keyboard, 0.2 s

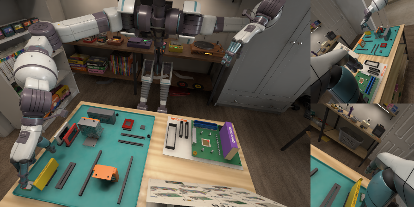R -408 581 254, -2 99 -12, -16 -12 -98, 85, tips 21 -14 151, 21 129 153, 9 55 93. L 422 309 716, 0 100 0, 75 0 66, 119, tips 21 12 152, 34 -127 155, 9 -129 155. Base. Camera 694, 4 67 74, 100 -7 0

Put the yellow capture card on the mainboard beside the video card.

R> a1 f12 s3
